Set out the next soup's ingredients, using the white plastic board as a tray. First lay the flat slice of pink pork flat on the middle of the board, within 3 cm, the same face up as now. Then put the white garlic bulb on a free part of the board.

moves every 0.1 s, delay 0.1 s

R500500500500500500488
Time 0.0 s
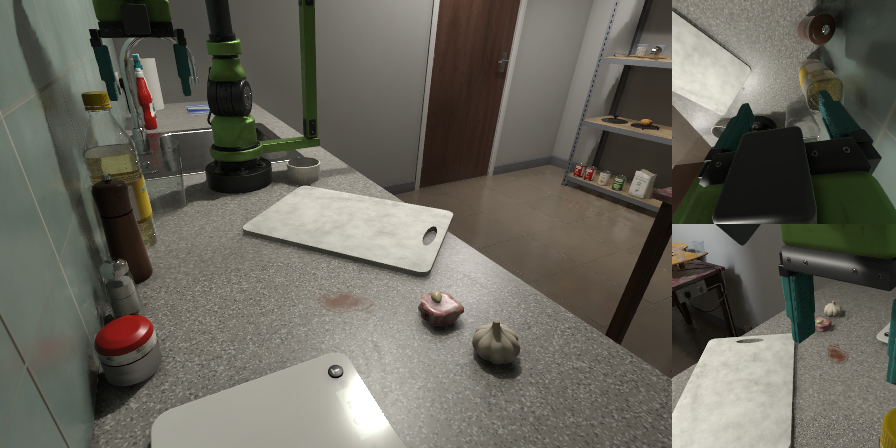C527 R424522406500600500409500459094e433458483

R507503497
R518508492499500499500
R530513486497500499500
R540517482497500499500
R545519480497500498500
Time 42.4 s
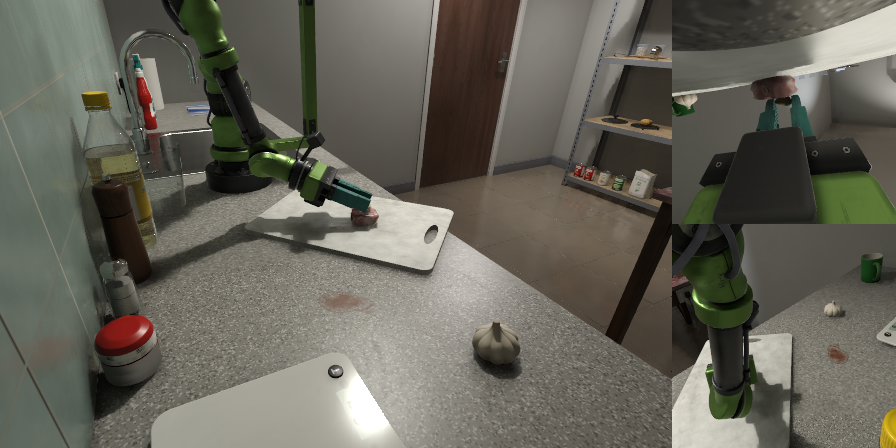C527 R514577427591538485516500599022e437481434

R500499500503500518500
R500499500503500518500
R500500501503500518500
R499500501503500518500
R499501501503500515500e492496505
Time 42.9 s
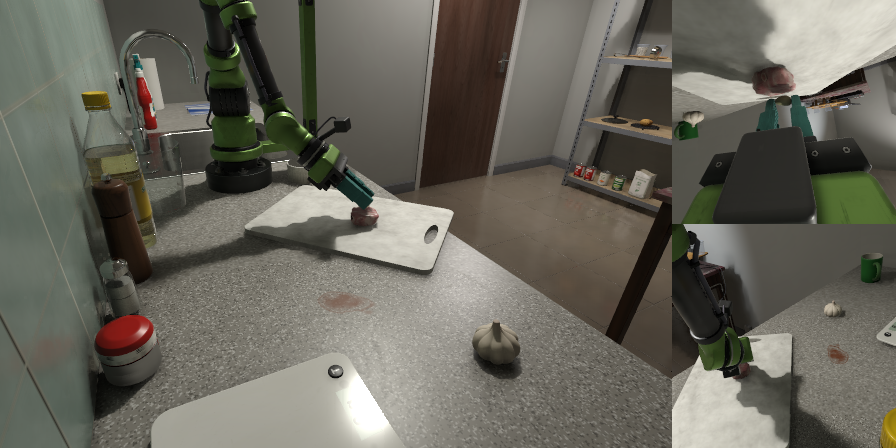C527 R514577427573567488516500599022e442469451

R499500499502500511500e491500498
R500500499501500509500e504497506
R500500500501501510500e519494517
R500501500502501511500
R500501500502500512500
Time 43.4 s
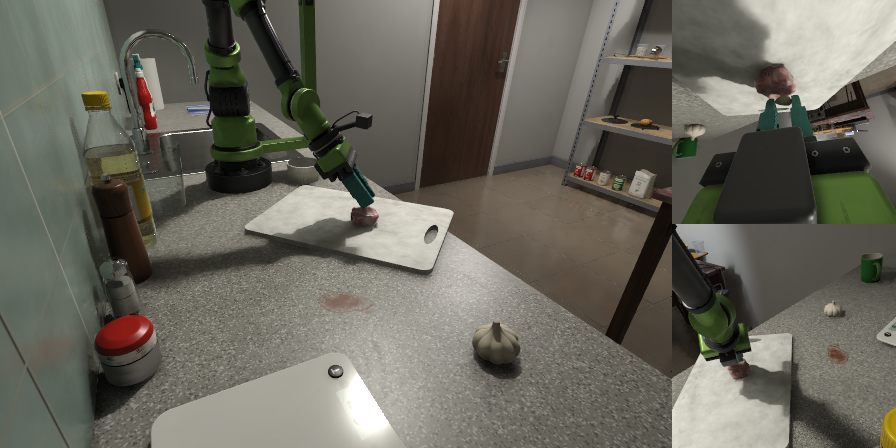C527 R514577427556582491516500599022e443466456

R499501501503500513500
R498501500503501515500
R498501500503501518500
R498502500503500519500
R498502500502500519500
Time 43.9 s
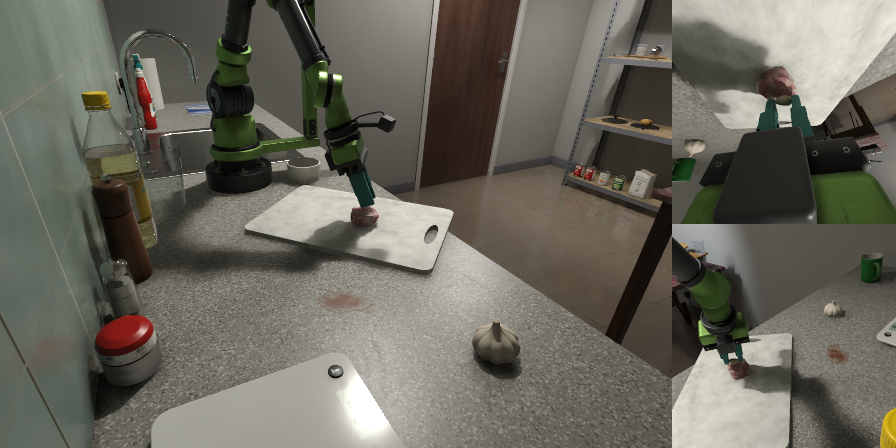C527 R513577427532595495516499599022e458466467

R498502500502500519500
R498502500503500518500
R498503500503500518500
R498503500503500518500
R498503501502500518500
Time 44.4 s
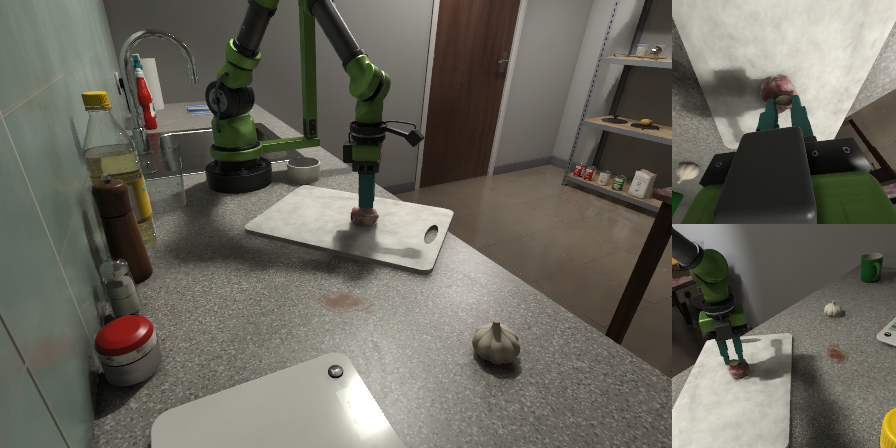C527 R512578427498600501517500599022e471471469

R498503501502500518500
R498504501503500518500
R498504500503500516500
R500503501502500509500
hold
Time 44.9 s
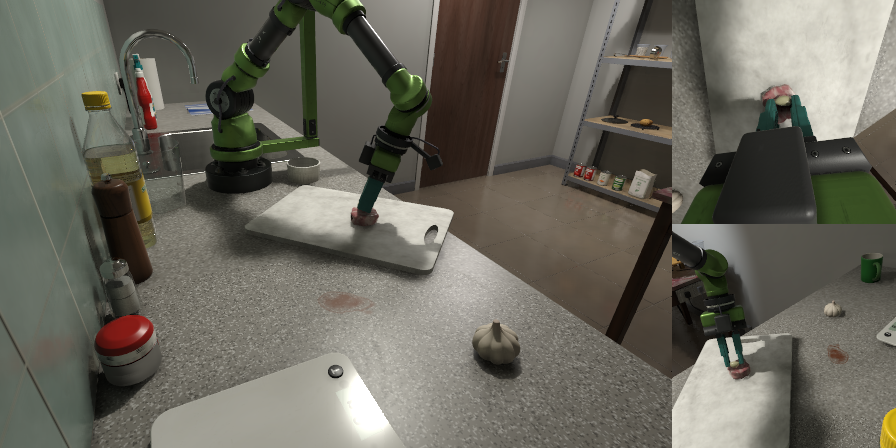C527 R511580427465594506517500599022e484482467

R500500500
hold
R500500500500500500509
hold
hold
hold
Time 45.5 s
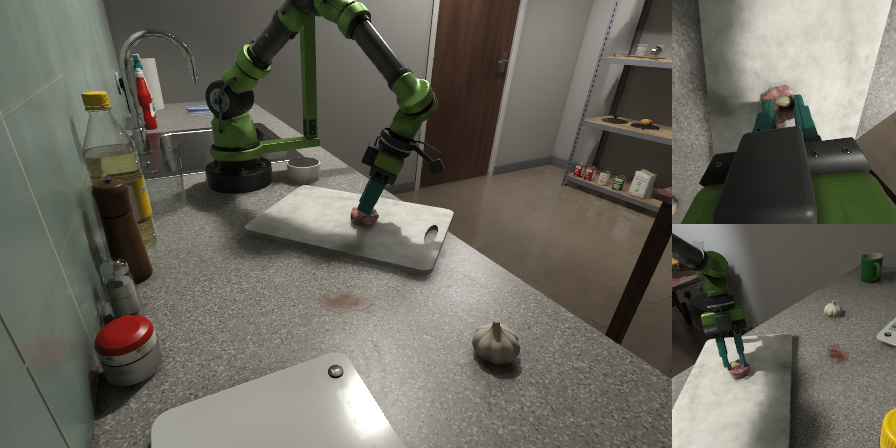C527 R511580427463593506517500599031e486483467

R500499500500500498500
R501495499499500492500
R501491498497500486500
R501489498497500483500
R500490498497500483500
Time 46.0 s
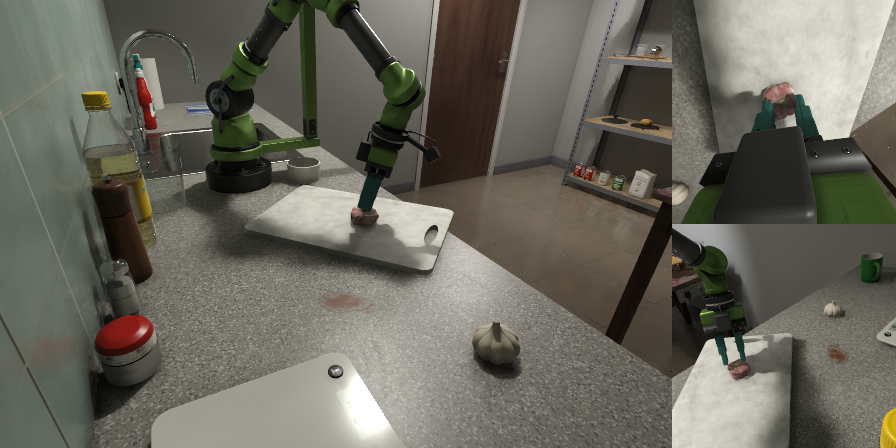C527 R512577426477597504517500599031e481478468

R498493497497500484500
R497496497499493486540
R498498498500473492540
R499499500500455497540
R500500500500447499540
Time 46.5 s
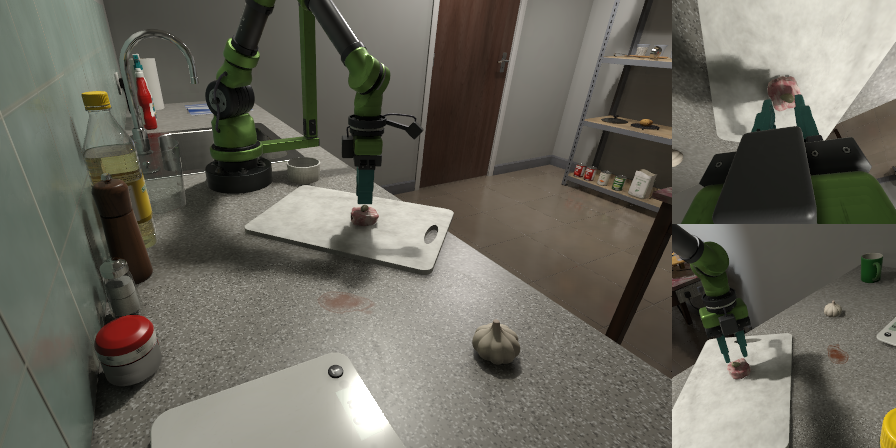C527 R511575425500600500490500599031e468469469

R500500500500445500540
R500500500500445501536
R500500500500447501500
R500500500500454500500
R500500500500462500500
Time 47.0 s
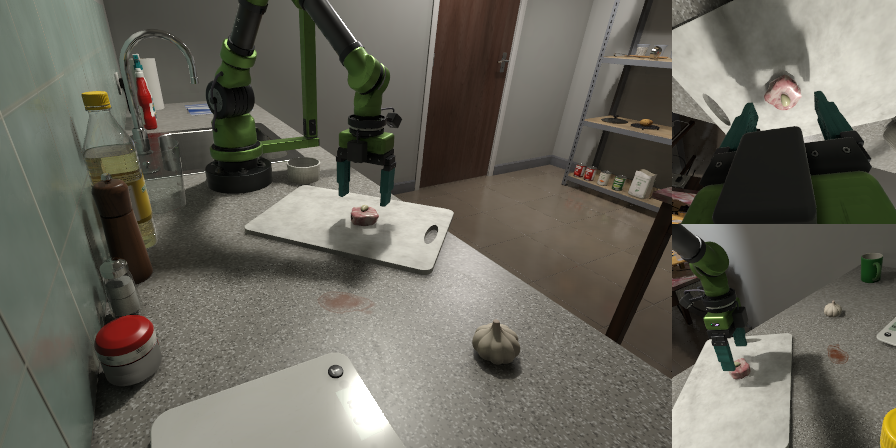C527 R511575425500600500410500544082e464469465

R500500500500470500500e494501492
R500500500501478500500
R500500500501489500500
R500500500500497500500
hold
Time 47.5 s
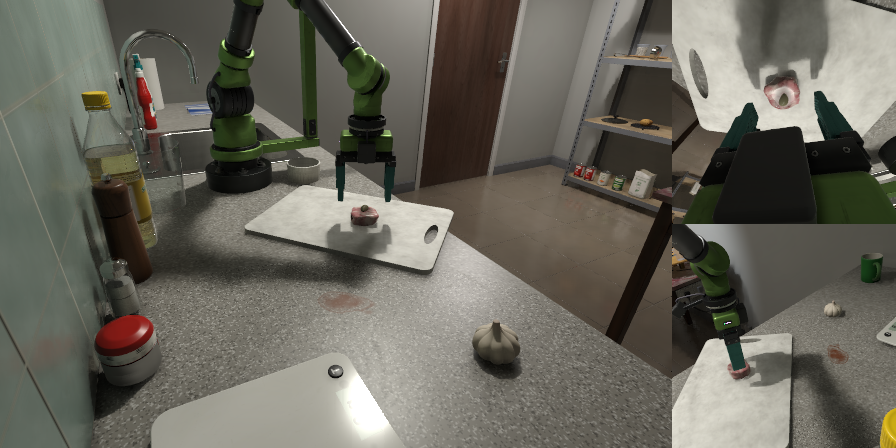C527 R511575425500600500400500504082e462469461

R500500500
R500503500500500500500
R501511500
R501518501500499500490
R501521501
R501521500
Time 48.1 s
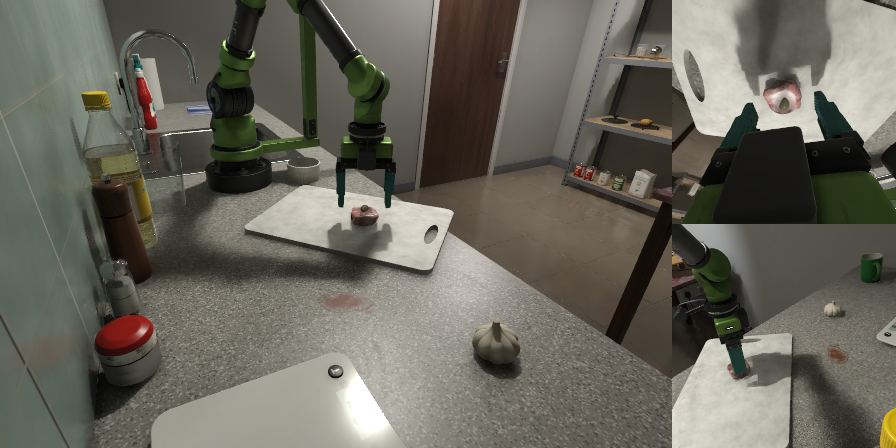C527 R511579425500600500400500504082e463471460

R500517500
R500512500
hold
hold
R500500500500500500460
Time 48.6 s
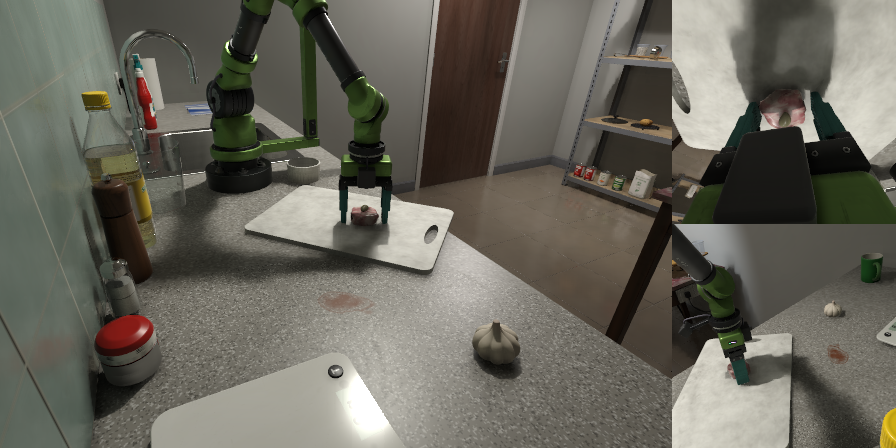C527 R511587425500600500400500503072e467474457

R500500500500500500460
R500500500500500500460
R500500500500500500490
R500500500500500500490
R500500500500500500490
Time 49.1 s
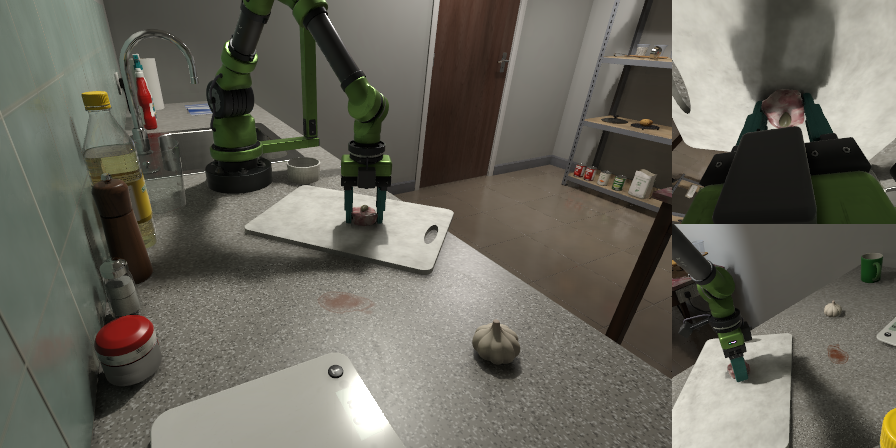C527 R511587425500600500400500503052e467474457

R500500500500500500490
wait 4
R498495501500498500500
R494490503500495500500
R488492506500490500500
R485498508500486500500
R488505505500490500500
R494509503500496500524
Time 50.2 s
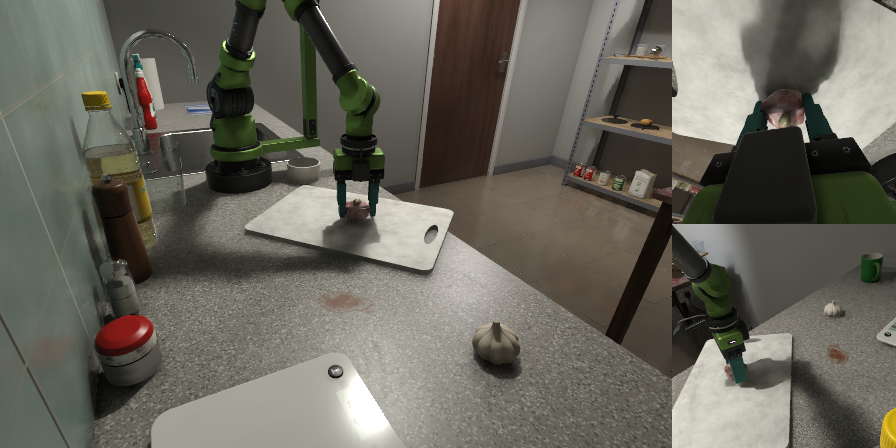C527 R507584428500600500401500489052e463471459

R498507501
R499503500
hold
R500500500
hold
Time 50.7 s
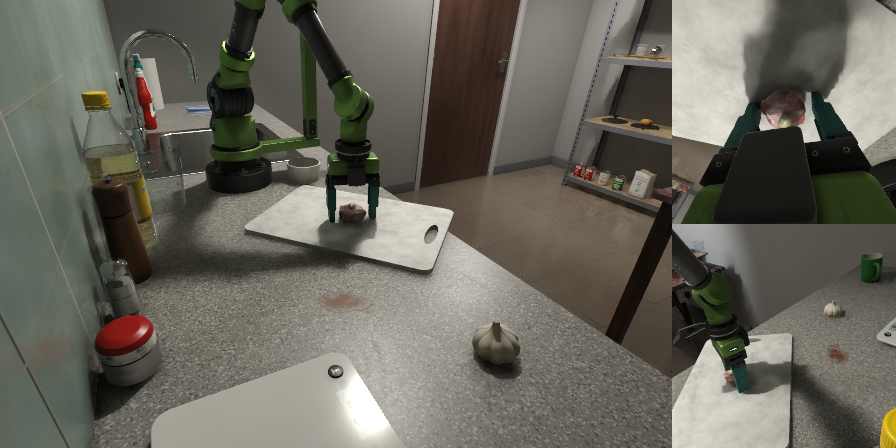C527 R505587428500600500401500486076e463471458

hold
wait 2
R500487500
R500473499
R503464493
R507462485500500500506
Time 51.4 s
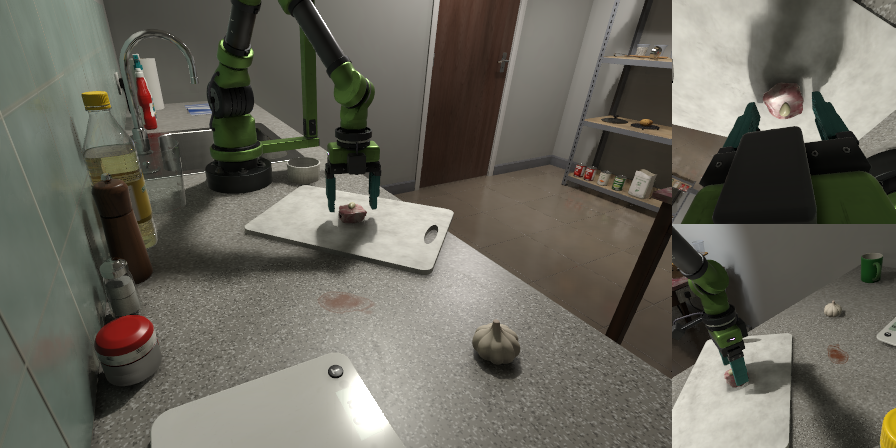C527 R505579428500600500401500486076e460469461

R512472474495497498500
R516487464490494497500
R520497456488493496500
R524499451488492495500
R524499448489492495500
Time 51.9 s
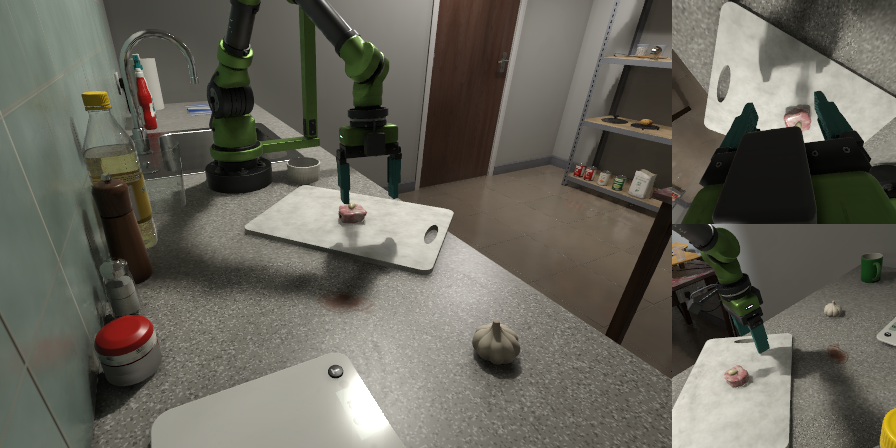C527 R514569410506599486403503477082e460469460

R524499447488493495500
R525499447488493495500
R525499448488493495500
R524499448488493495500
R525499448488493495500
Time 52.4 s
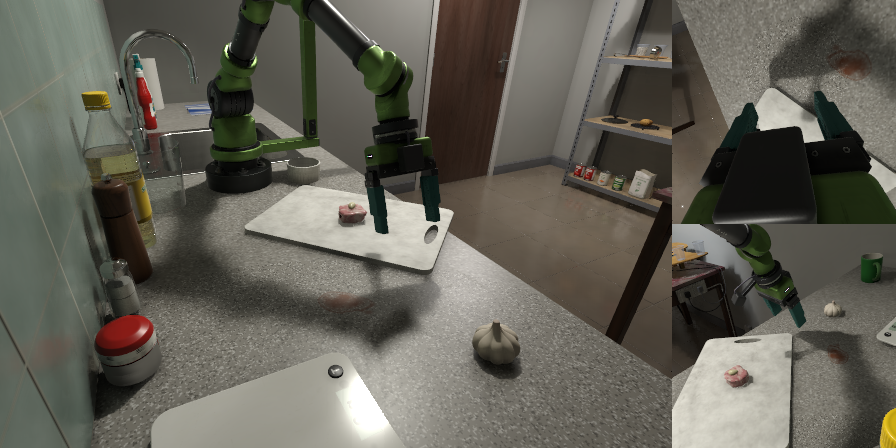C527 R527568381517593467407504463082e467478449

R525499447488492495500
R525498448488492495500
R525498449488493494500
R524498450488493494500
R521499456488493495500
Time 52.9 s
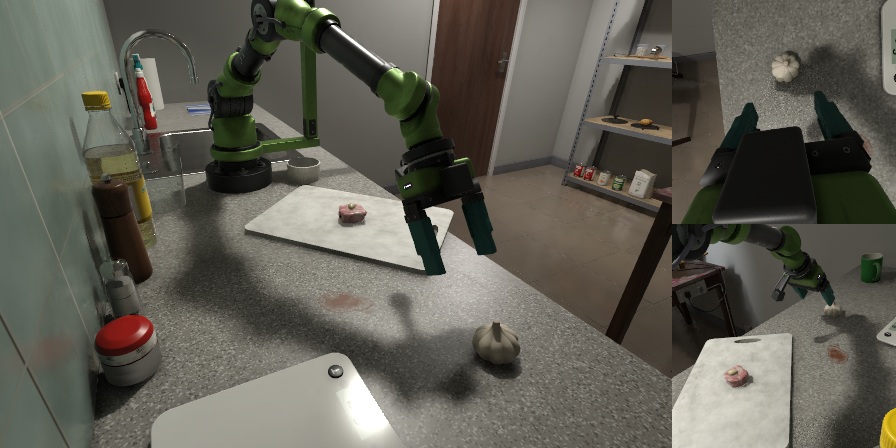C527 R540567353530582452413503450082e472494437

R518501465489494496500
R513508474493496497500
R509514482
R505511491
hold
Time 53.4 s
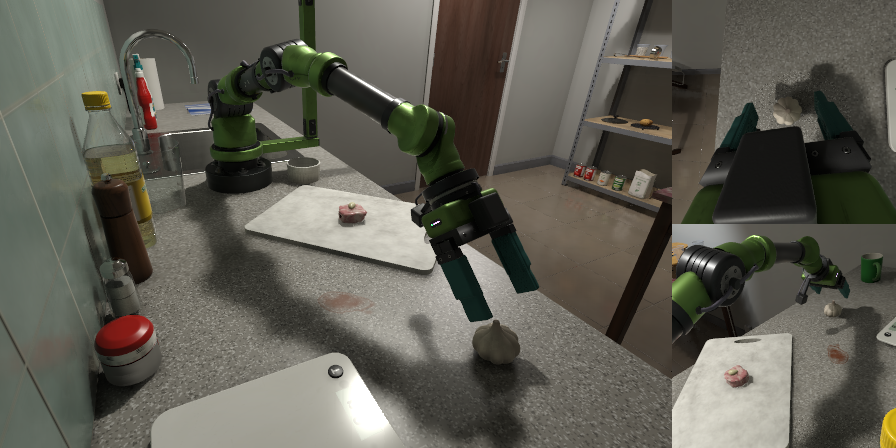C527 R547571338538574445417500444082e476513428

hold
hold
R500511500
R500523501500500500491
R500530501
R501529500
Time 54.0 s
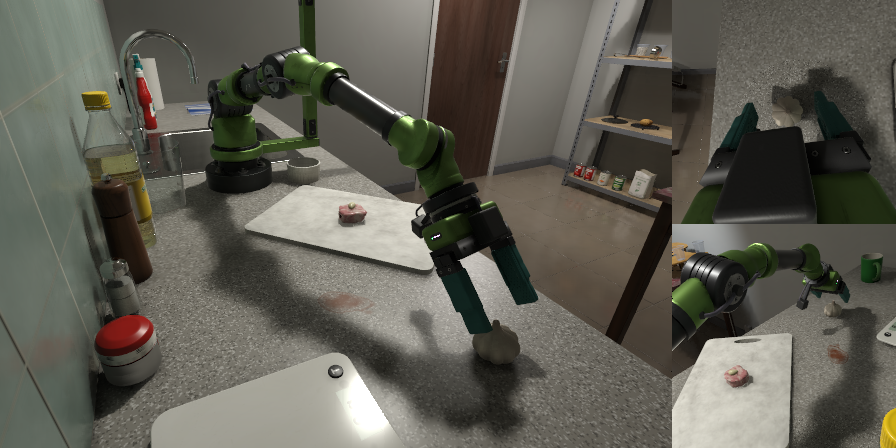C527 R547576338538574445418500443082e476516428

R500523500
R500515500
R500508500
hold
hold
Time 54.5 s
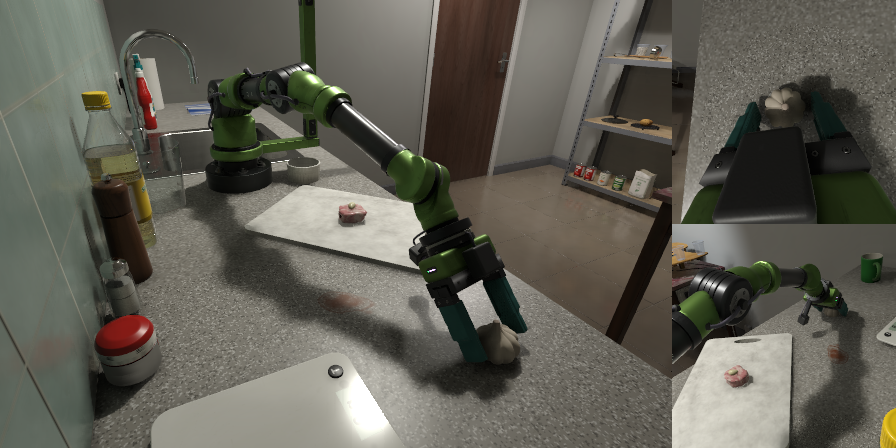C527 R547587338538574445418500443073e478522427

R499500500500500500460
R499500500500500500460
R500500500500500500460
hold
hold
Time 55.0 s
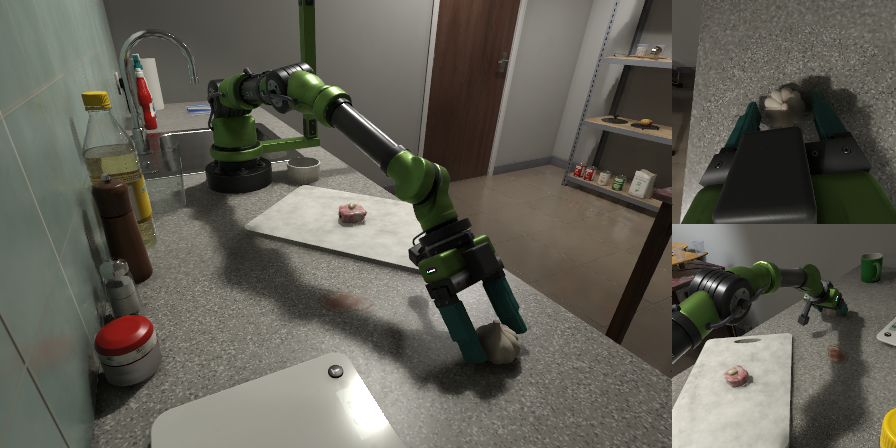C527 R547587338538574444418500443066e477522427

R500500500500500500460
R500500500500500500490
R500500500500500500490
R500500500500500500490
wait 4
Re497500497
hold
Re493502495
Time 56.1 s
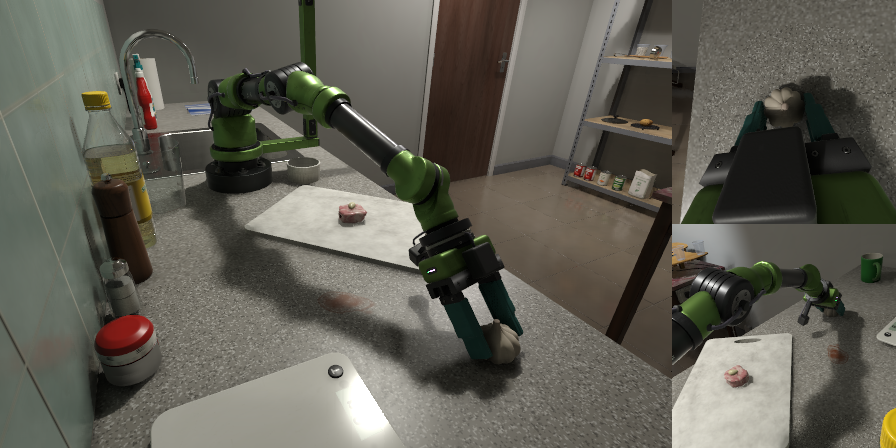C527 R547587338538574444418500443055e477522426

Re491503493
hold
Re493504495
hold
R500493500e493500496
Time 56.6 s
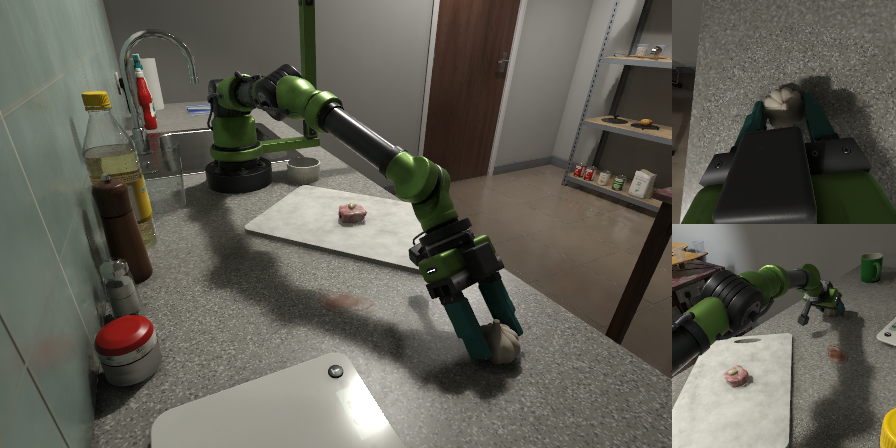C527 R547587338538574444418500443055e473523424

R500480500
R498473508
R493475523500501500500
R489481535500503500500
R486489545500504500500
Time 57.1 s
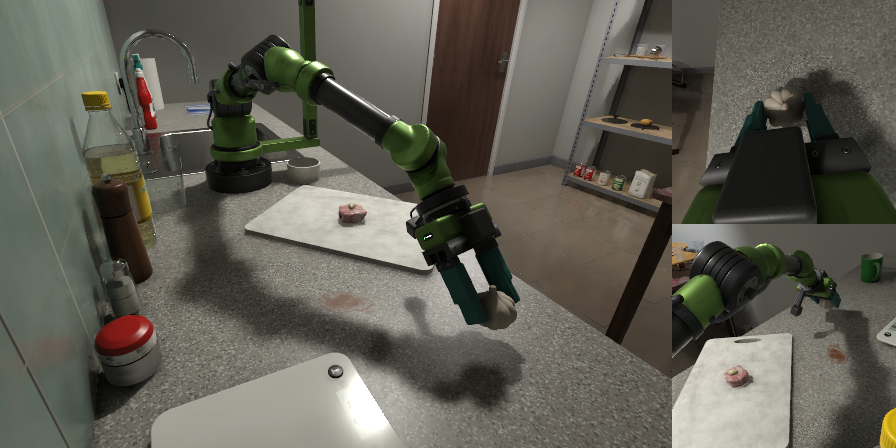C527 R545576344538573444417500444055e469512424

R484497551500504500500e500449531
R483500552501504501500
R483500552501504501500
R483499553501504500500
R483499553501504500500e505472540
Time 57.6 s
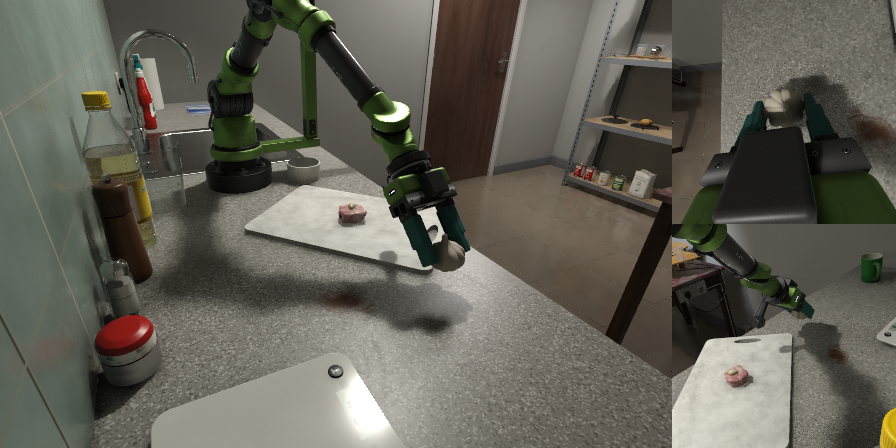C527 R537574372534574441413500450055e470486442

R483500553500504500500e499477534
R483501552500504500500
R484501552500505500500
R486505548500505501500
R490514533
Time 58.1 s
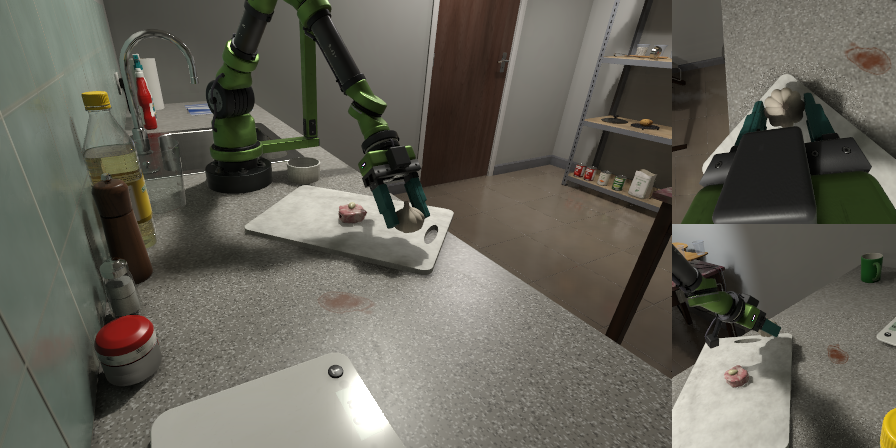C527 R528574400529573439410500457055e469473460

R495518518
R499512507
R500504502
hold
hold
R500504500
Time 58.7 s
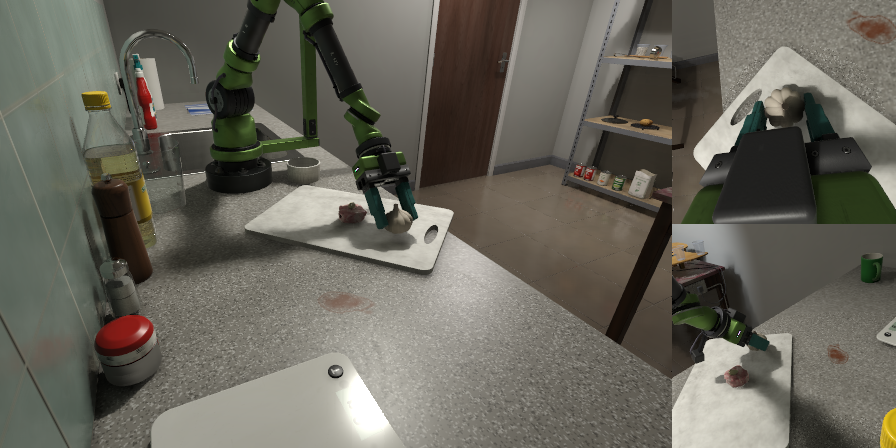C527 R526579407528574438409500459055e470473462

R500508500
R500510500
R500509500500500499524
R500506500
R500503500
